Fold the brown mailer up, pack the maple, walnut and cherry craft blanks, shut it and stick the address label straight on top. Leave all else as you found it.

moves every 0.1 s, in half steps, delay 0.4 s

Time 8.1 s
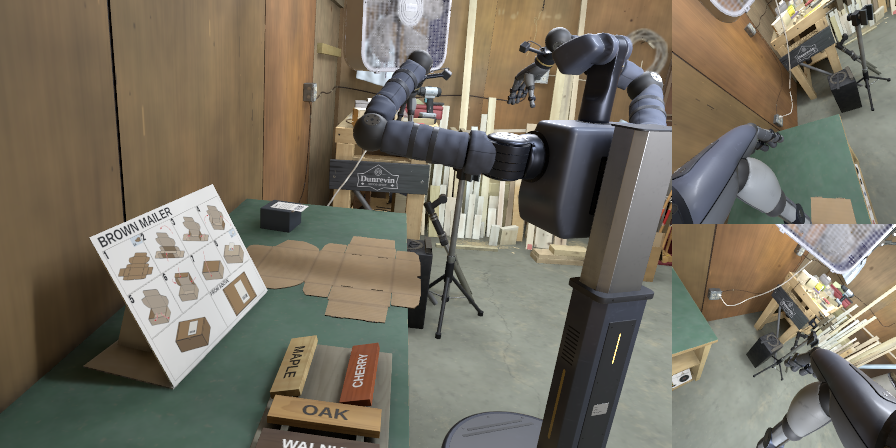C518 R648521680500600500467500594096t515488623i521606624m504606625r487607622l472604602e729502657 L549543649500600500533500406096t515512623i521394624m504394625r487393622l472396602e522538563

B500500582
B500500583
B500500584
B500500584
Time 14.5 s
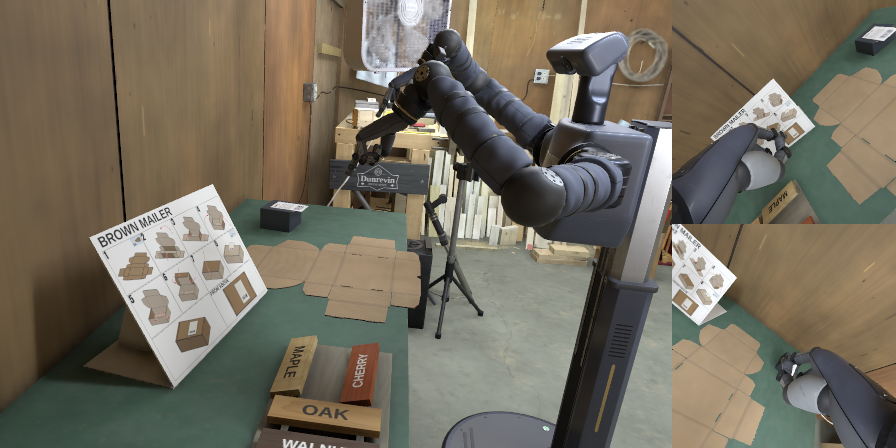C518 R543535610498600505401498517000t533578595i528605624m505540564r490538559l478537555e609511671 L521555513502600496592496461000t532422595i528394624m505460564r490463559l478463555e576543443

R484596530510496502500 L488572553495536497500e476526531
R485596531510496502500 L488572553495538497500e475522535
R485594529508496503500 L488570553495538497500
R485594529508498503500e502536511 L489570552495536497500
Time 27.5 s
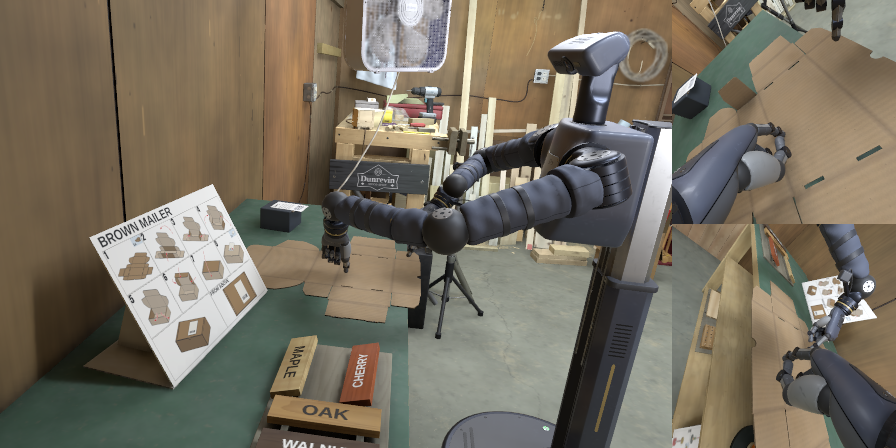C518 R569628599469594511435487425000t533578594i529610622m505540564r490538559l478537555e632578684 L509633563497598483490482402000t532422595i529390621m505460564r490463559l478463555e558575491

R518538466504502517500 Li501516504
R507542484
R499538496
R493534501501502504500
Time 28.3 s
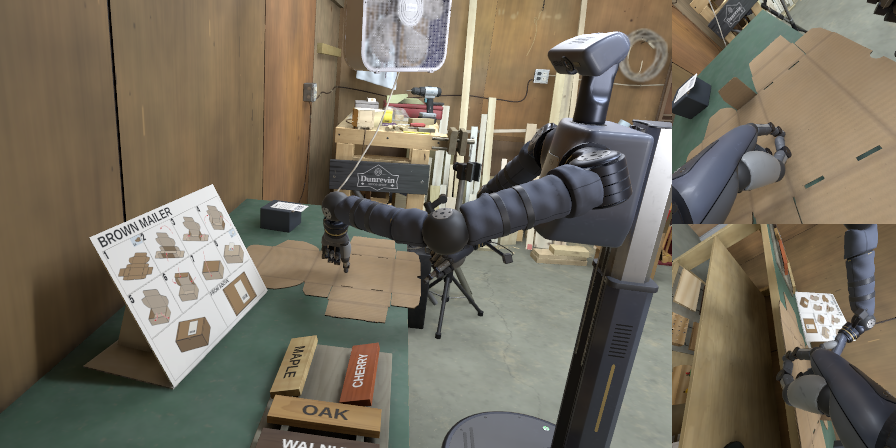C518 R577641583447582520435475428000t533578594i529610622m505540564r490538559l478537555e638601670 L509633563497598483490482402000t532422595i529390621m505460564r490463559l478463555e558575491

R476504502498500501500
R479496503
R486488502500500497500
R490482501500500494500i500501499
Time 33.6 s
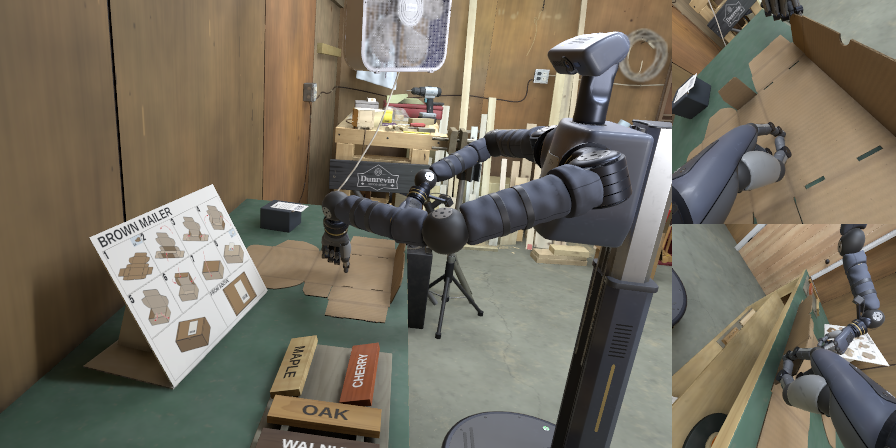C518 R558631636459591498485491402000t533578594i529610622m505540564r490538559l478537555e644558693 L508633563497598482490482402000t532422595i529391621m505460564r490463559l478463555e558575492

R454488489503502485500 Li501517504
R457492481503502485500i498500500
R459494474501502483500
R463496469503502482500
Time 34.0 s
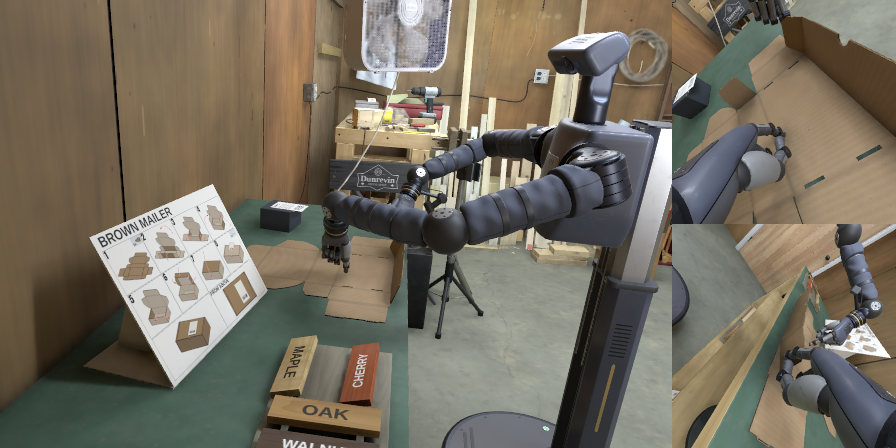C518 R551629638465594499483493402000t533578594i530610621m505540564r490538559l478537555e635557691 L508633563497598482490482402000t532422595i529390622m505460564r490463559l478463555e558574492

R466500466504502483500
R473504463503502485500i499501499
R479508460500500484500 Li500517504
R486512459498500483500e458500476
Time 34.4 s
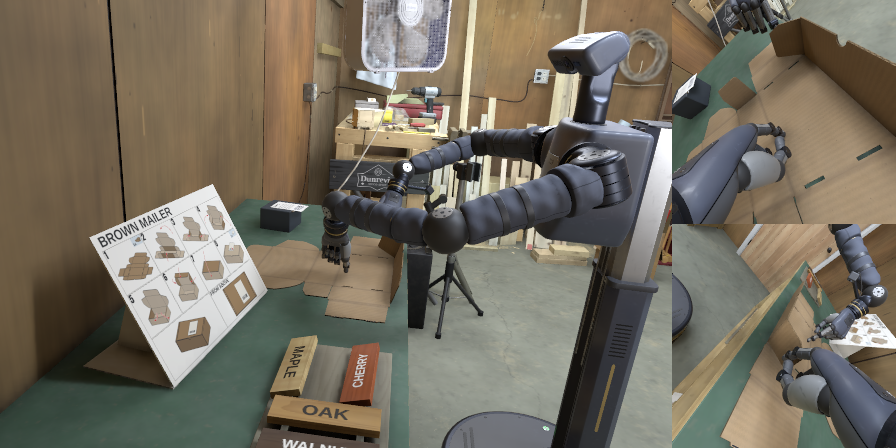C518 R544627634477597500482496402000t533578594i529609622m505540564r490538559l478537555e623557687 L508633563497598482490482402000t532422595i529390621m505460564r490463559l478463555e558574492

R492514460497500484500e462498477
R497516460498500486500e469504479
R506514461500500487500i500501500
R514514464499500490500
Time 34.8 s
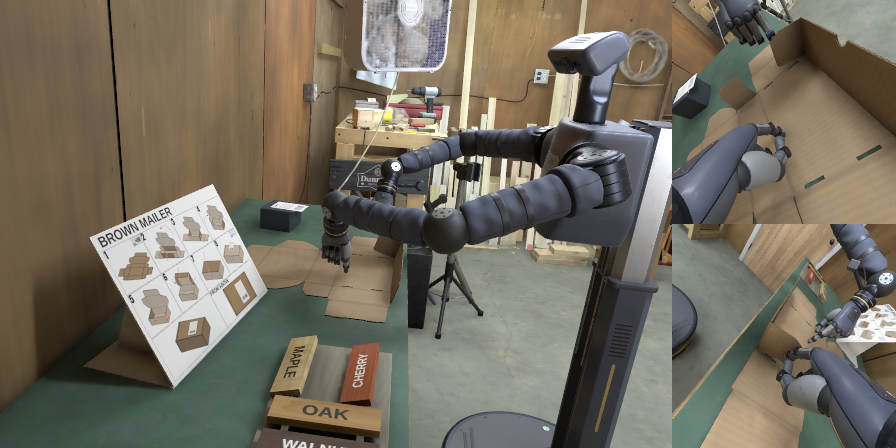C518 R540627626489599502481499402000t533578594i528609621m505540564r490538559l478537555e613557681 L509633563497598482490482402000t532422595i529390621m505460564r490463559l478463555e558574492

R521514469i501501500
R519512476i501502499
Li501516505
R500504497i501502499
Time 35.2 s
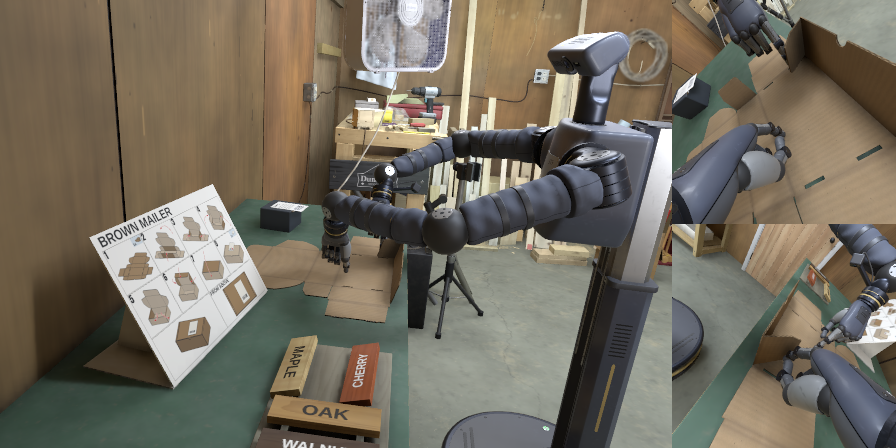C518 R541630618499600501481500402000t533578594i528609621m505540564r490538559l478537555e608558678 L509633563497598482489482402000t532422595i529390621m505460564r490463559l478463555e558574492

hold
hold
Ri501500500 Li501516504
hold
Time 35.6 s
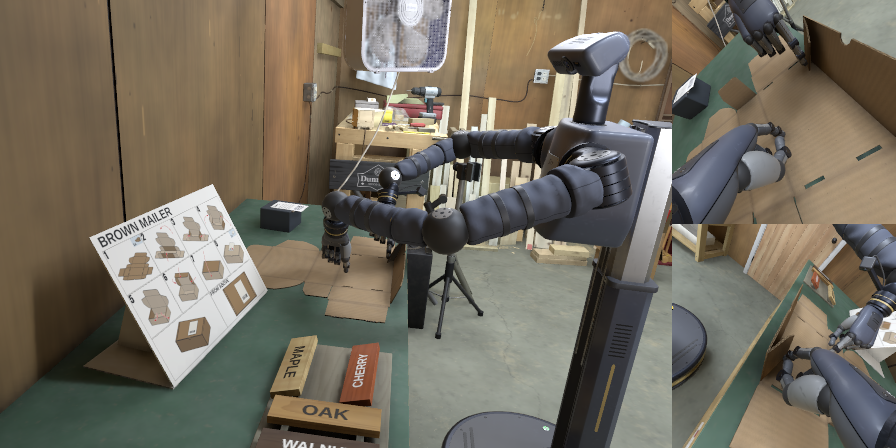C518 R545631613500600500481500402000t533578594i528610621m505540564r490538559l478537555e608558678 L509633563497598482490482402000t532422595i529390621m505460564r490463559l478463555e558574492

R494504500e507526499
Ri501500501e516546500 Li500517504
Re517550498
Re513548494
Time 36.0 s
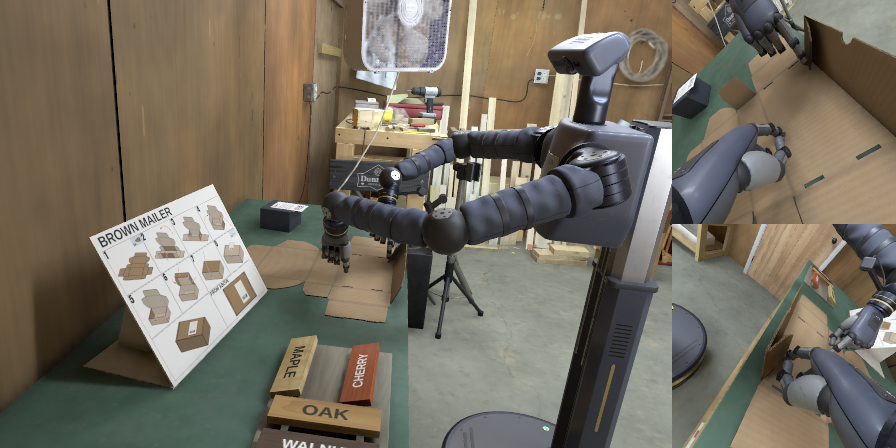C518 R545631613500600500481500402000t533578594i528610621m505540564r490538559l478537555e608559678 L508633563497598482490482402000t532422595i529390621m505460564r490463559l478463555e558574491

Re515548493
Re515550490
Re515550487
Ri501499500e513550484
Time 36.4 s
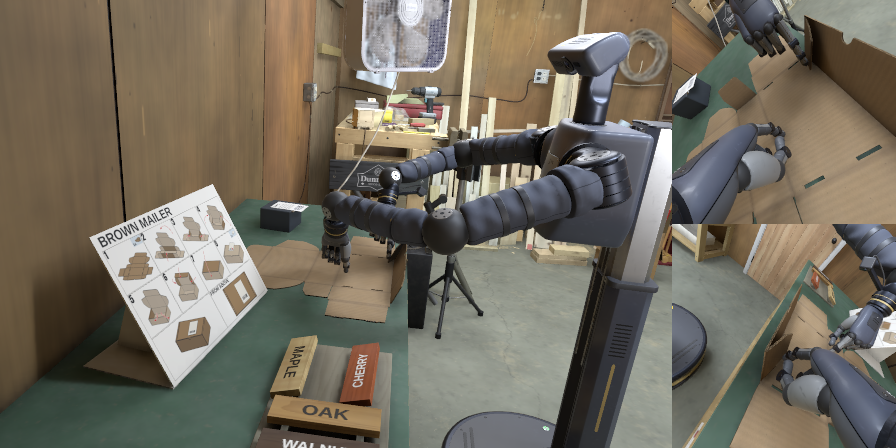C518 R545631613500600500481500402000t533578594i529611622m505540564r490538559l478537555e612569678 L509633563497598482489482402000t532422595i529390621m505460564r490463559l478463555e558575491

Re513550481
Ri501500499e512552477
Ri500502499e511550472
Ri500501499e511550470
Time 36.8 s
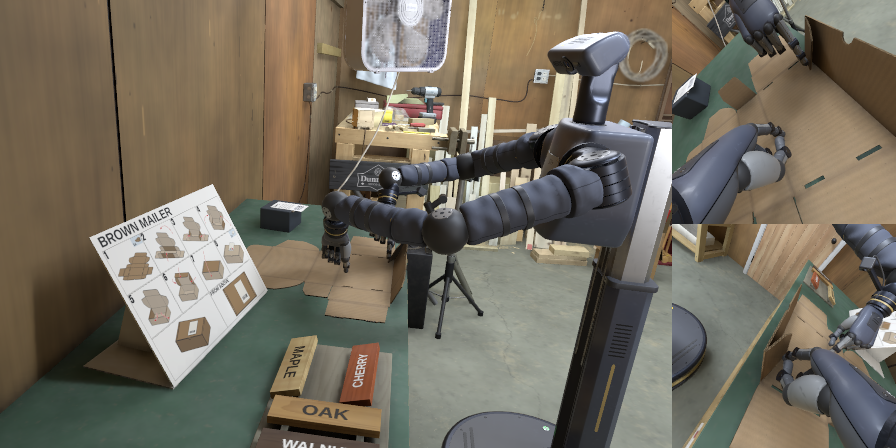C518 R545631613500600500481500402000t533578594i529610622m505540564r490538559l478537555e615579675 L509633563497598482489482402000t532422595i529390621m505460564r490463559l478463555e558575492

Ri500501499e508546469
hold
hold
Ri500499500 Li501516505
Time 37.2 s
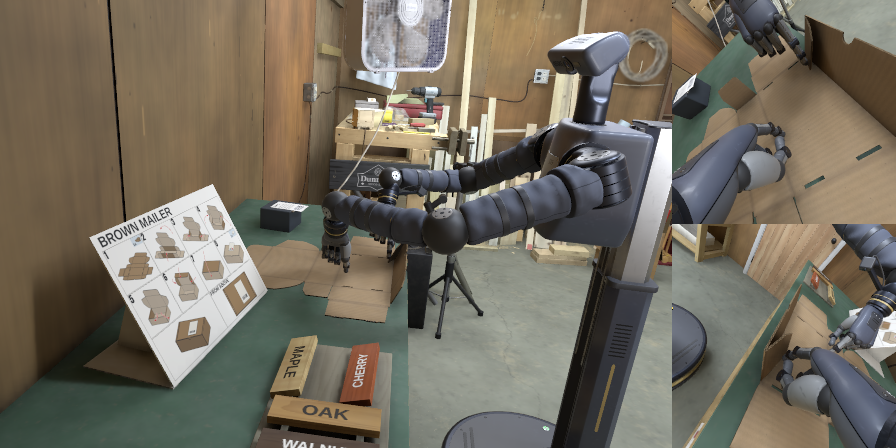C518 R545631614500600500481500402000t533578594i529610621m505540564r490538559l478537555e617590669 L509633563497598482489482402000t532422595i529390621m505460564r490463559l478463555e558574492

Ri500499501
hold
R490500506i500499501 Li501516504
R476494524498500501500i500501500 Li501516504
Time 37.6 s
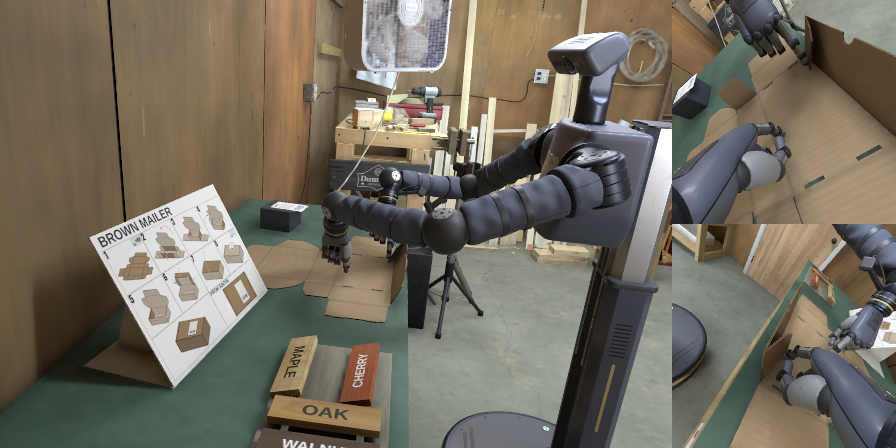C518 R545631613500600500481500402000t533578594i529610620m505540564r490538559l478537555e617593667 L509633563497598482489482402000t532422595i529390621m505460564r490463559l478463555e558575492

R466488543500500506500
R472486556503500513500
R490486562504500520500 Li501517504
R508490564502500524500
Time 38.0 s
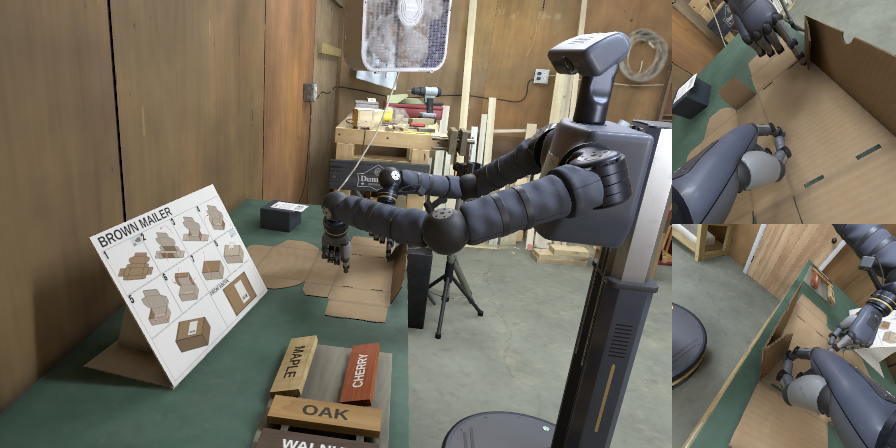C518 R543631615499600500481500402000t533578594i529609621m505540564r490538559l478537555e617593667 L508633563497598482490482402000t532422595i529390621m505460564r490463559l478463555e558575491

R518494564500504521500i500499500
R516494552498518507500
R510494539496530493500
R506494532495534485500
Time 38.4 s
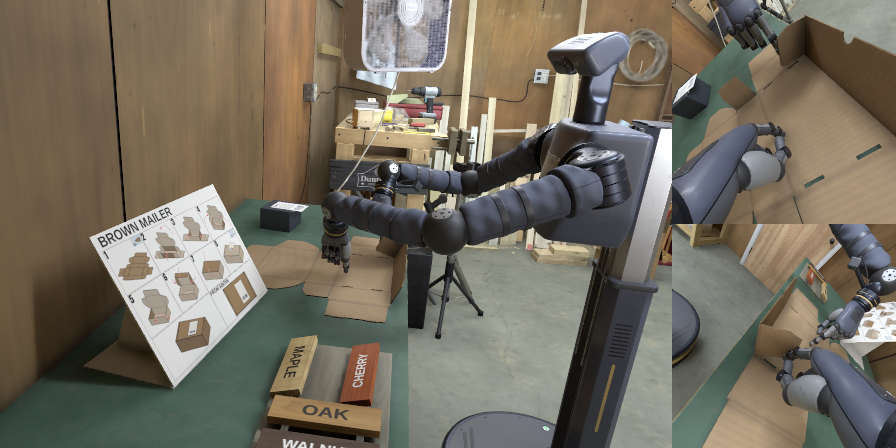C518 R541627628485599502481499402000t533578594i529610621m505540564r490538559l478537555e623590673 L508633563497598482489482402000t532422595i529390621m505460564r490463559l478463555e558575491

R506494532495536485500
R507494536495536488500
R507494536497536490500
R507496533498536491500
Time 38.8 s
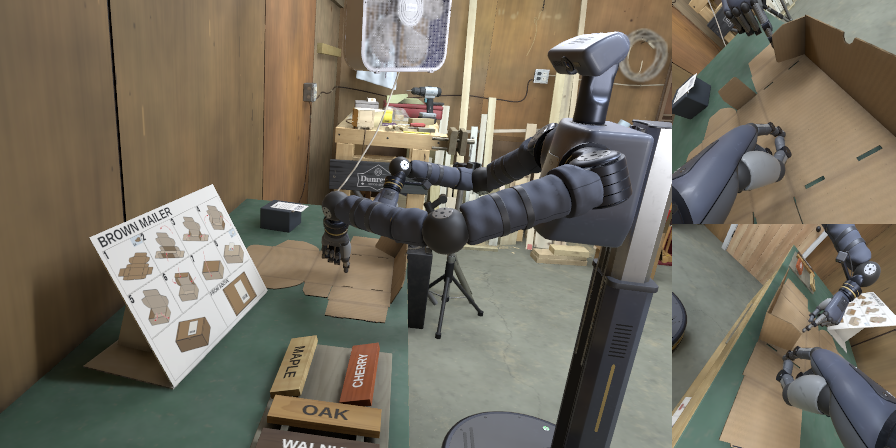C518 R544625638486599502463497407000t533578594i529609621m505540564r490538559l478537555e632588678 L508633563497598482490482402000t532422595i529390621m505460564r490463559l478463555e558575492

R506500529499538493500
R505504525502538499500 Li500516504
R504508523504536502500
R506512519507536505500
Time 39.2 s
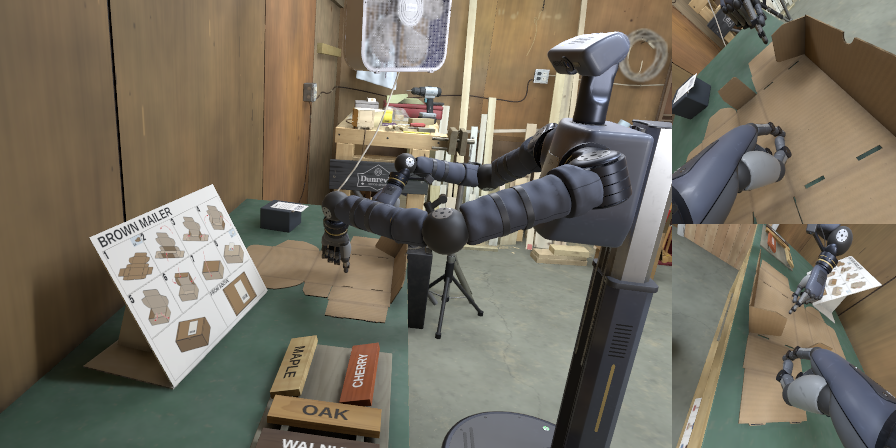C518 R547623645495600502439498420000t533578594i529609621m505540564r490538559l478537555e638585682 L508633563497598482490482402000t532422595i529390621m505460564r490463559l478463555e558575492

R505516515509536508500
R503518513512534511500
R500518513512534511500 Li501516505
R502518511512534511500
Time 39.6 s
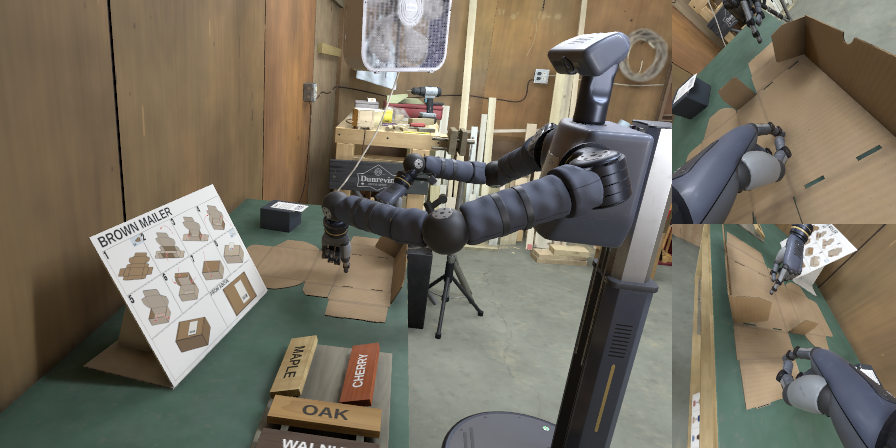C518 R549624651495600506420499440000t533578594i529609621m505540564r490538559l478537555e645583685 L509633563497598482490482402000t532422595i529390621m505460564r490463559l478463555e558575492

R502518511512534511500e521526487
R502518511511534509500
R502518511511534509500
R500520513513534510500
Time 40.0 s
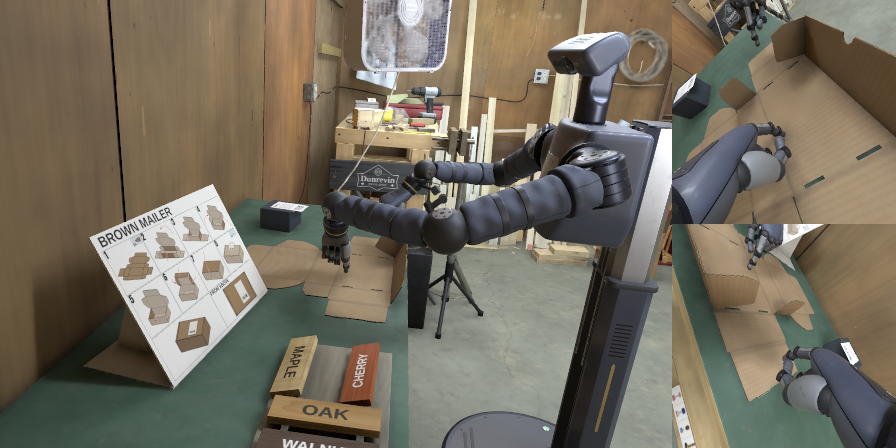C518 R551628654489598517407496463000t533578594i529609621m505540564r490538559l478537555e651584685 L508633563497598482490482402000t532422595i529390621m505460564r490463559l478463555e558574492

R500524513513534510500
R501534510509528508500
R500542506507518505500
R497542503504508502500
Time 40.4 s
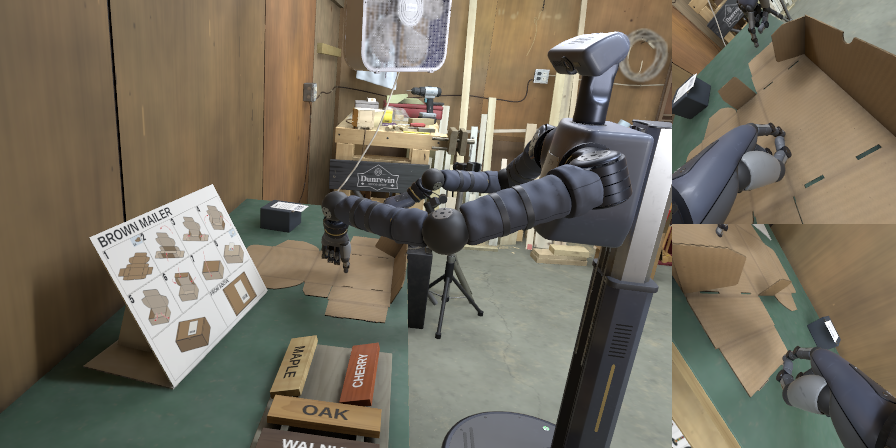C518 R552631657487595528401491487000t533578594i529609621m505540564r490538559l478537555e654591681 L508633563497598482490482402000t532422595i529390622m505460564r490463559l478463555e558575491

R496534498 Li501516504
R494522490
R494520484497500497500 Li501516504
R494520487482500497500 Li501517504
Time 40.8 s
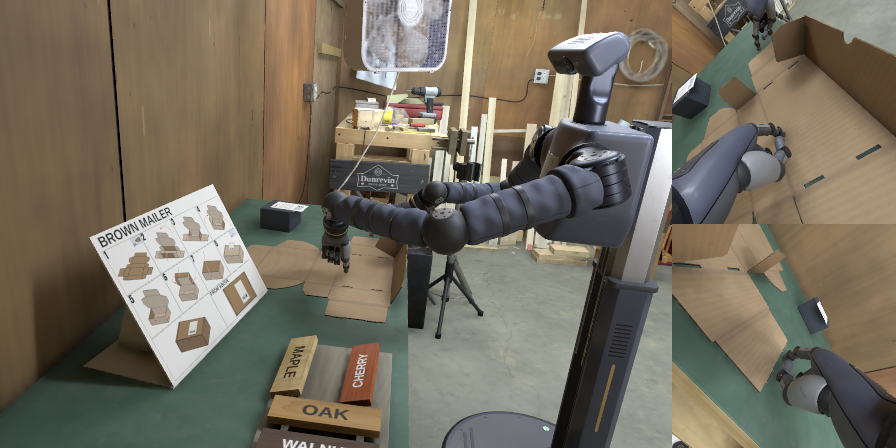C518 R553638658487593534401486501000t533578594i528610621m505540564r490538559l478537555e656598675 L508633563497598482490482402000t532422595i529390622m505460564r490463559l478463555e558575491

R495522494469498498500i503497502 L503542485
R496522495463498500500i504496502 L503542485482502500500
R496522495462498499500i505495502
R496520495462498499500i506494502
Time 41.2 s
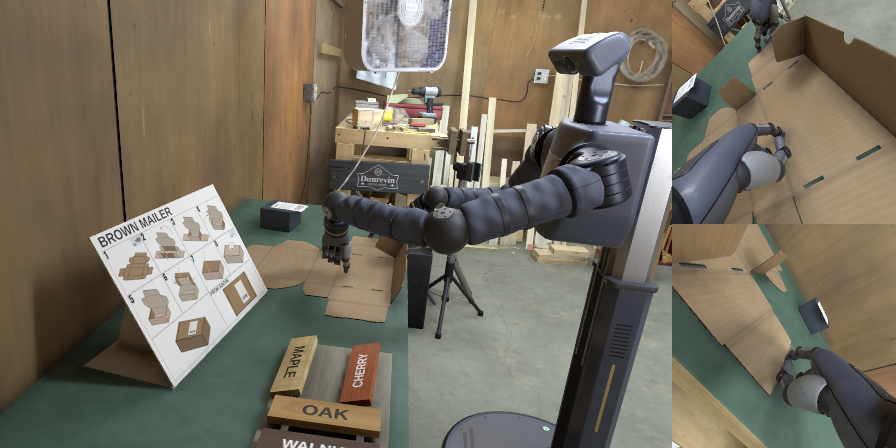C518 R552639656484594529401483502000t533578594i524613620m505540564r490538559l478537555e657600674 L509633563497598482490482402000t532422595i528390621m505460564r490463559l478463555e557575492

R496518495462496499500i507494503
R498514494462496499500i508493503
R496512493462496499500i508492503
R497508490462496499500i508492502
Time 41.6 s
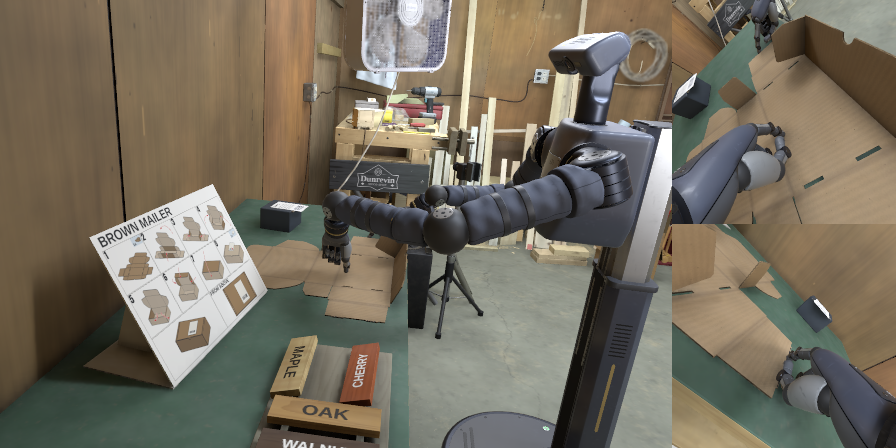C518 R552641655480598503402479507000t533578594i523613620m505540564r490538559l478537555e661596677 L509633563497598482490482402000t532422595i528390621m505460564r490463559l478463555e558575492

R497502487462496499500i508492502
R497498487464494502500i511492502 Li501516504
R495490488470494502500i509493502
R494480487477496501500i509495501 Li500514504
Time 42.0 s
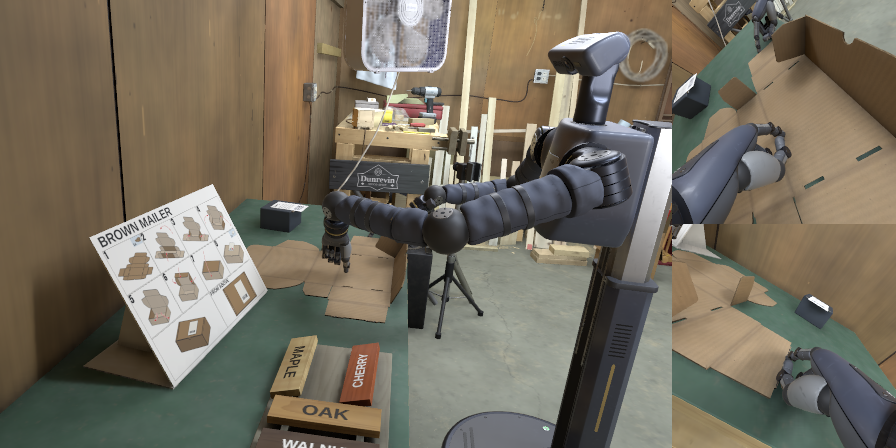C518 R552641655476594477403479513000t533578594i525612621m505540564r490538559l478537555e664591680 L509633563497598482490482402000t532422595i529391621m505460564r490463559l478463555e558575491

R493472480487496500500i509496501 Li500513504
R493472474i508498500 L503542485i500512503
R493474477502496496500i505500500 Li500511503
R495484473506494492500i503500500
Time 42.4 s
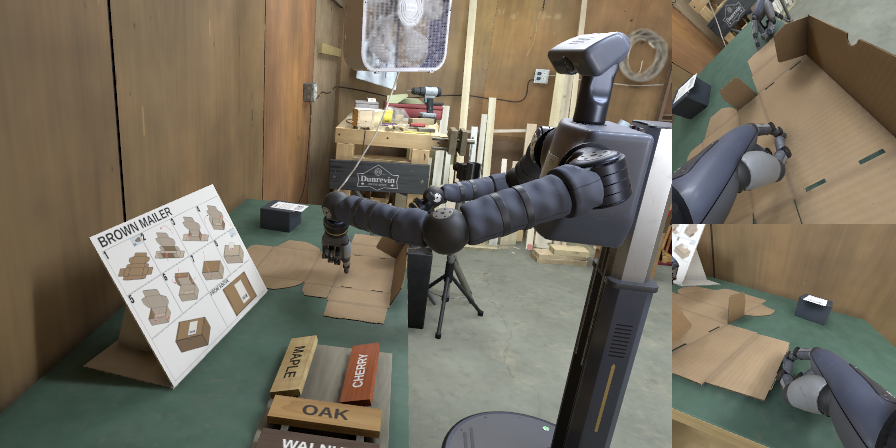C518 R552638653474586456404480517000t533578594i529607622m505540564r490538559l478537555e664586683 L509633563497598482490482402000t532422595i530394622m505460564r490463559l478463555e558575491

R496494471508494491500i501501500 Li500511503
R498506470509494489500i499501500
R501512470509494489500i498501500 Li500510503
R505512469509496489500i497501500
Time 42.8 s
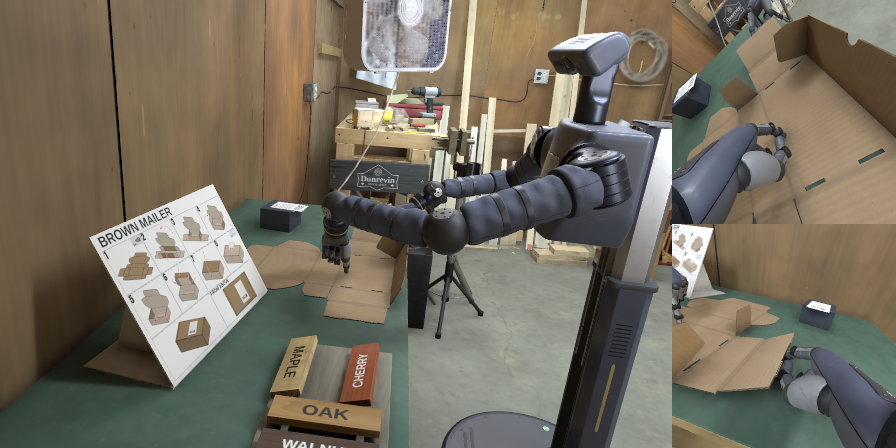C518 R552633648478587456403483515000t533578594i537605623m505540564r490538559l478537555e663585684 L509633562497598482490482402000t532422595i530393622m505460564r490463559l478463555e558575491

R505506469505496490500i497502499 Li499509503
R503492466499496493500i497502499
R499480462496494495500 Li499509503
R493474461500490500500i498502499 Li499509503
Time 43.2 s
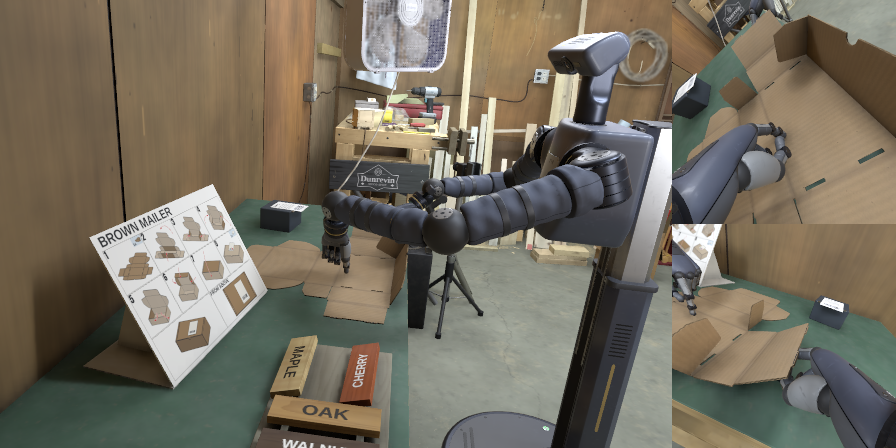C518 R554634641486591461401490510000t533578594i534607623m505540564r490538559l478537555e660588682 L509633562497598482489482402000t532422595i530392622m505460564r490463559l478463555e558574491

R487474461505484503500i497502499 Li500508503
R483478465514478507500
R483482467519474507500i498501500 Li500508502
R484486472521474506500 Li500508502
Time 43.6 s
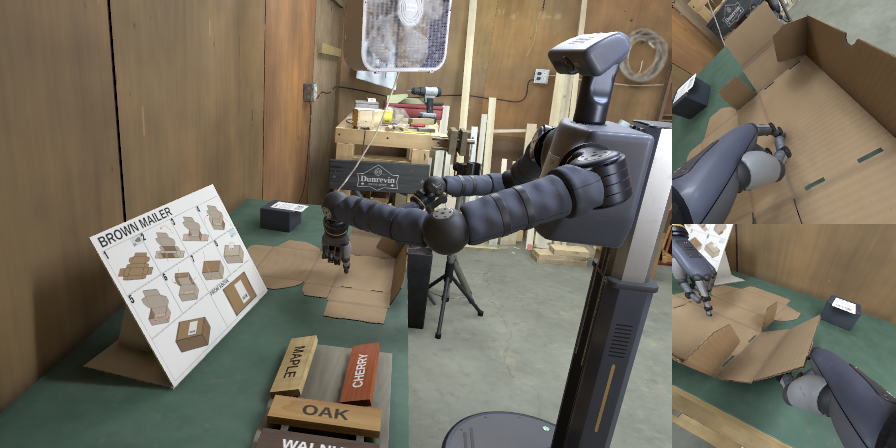C518 R554630634490591460401492506000t533578594i532609622m505540564r490538559l478537555e657589682 L509633562497598482489482402000t532422595i529392622m505460564r490463559l478463555e558574491

R482490476521474503500 Li499507502
R482492476521472503500
R483492477518474503500
hold
